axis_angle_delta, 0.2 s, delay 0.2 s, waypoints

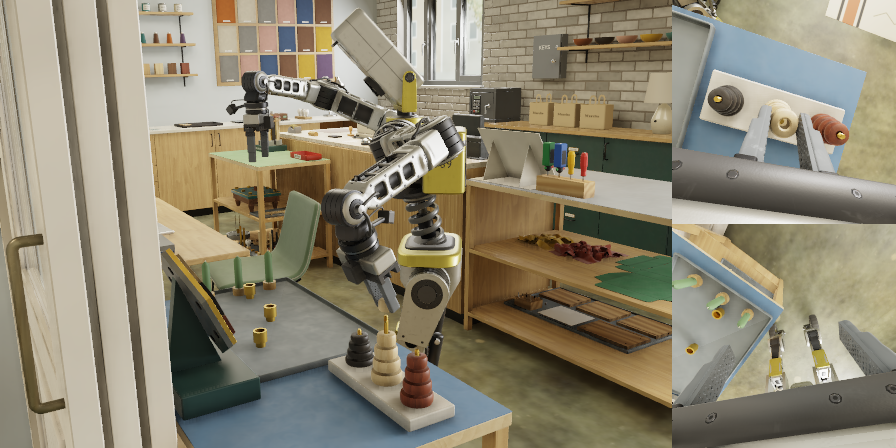R 465 -24 1183, 0 0 -100, 0 -100 0, 110. L 13 663 1003, -30 -30 -91, -71 70 0, 27. Base. Camera -126 1788 1417, 19 -95 -23, -98 -19 -3

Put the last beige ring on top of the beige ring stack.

right position: 0.0 0.0 0.0
left position: 0.0 0.0 -1.0; rotation: -0.11 -0.53 0.84 0.6; gripper: 2.1
base: 0.0 0.0 0.0
